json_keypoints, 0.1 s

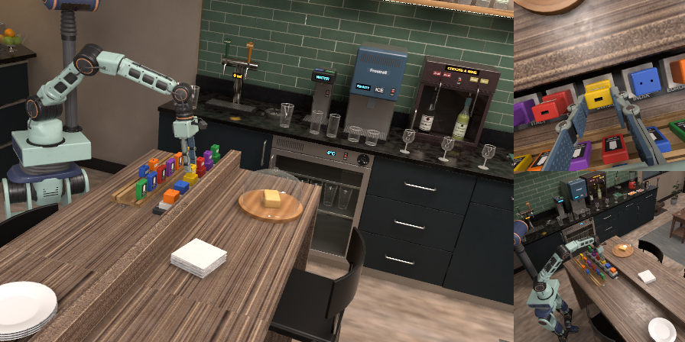R 533 403 120, 14 11 -98, 63 -78 0, 39. Base. Camera 2030 -441 842, -73 57 -39, 57 81 12
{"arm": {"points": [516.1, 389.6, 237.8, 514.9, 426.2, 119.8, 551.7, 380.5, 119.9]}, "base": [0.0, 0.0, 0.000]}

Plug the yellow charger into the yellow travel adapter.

{"arm": {"points": [517.5, 390.9, 216.2, 527.1, 411.0, 97.8, 539.6, 395.5, 97.9]}, "base": [0.0, 0.1, 0.000]}
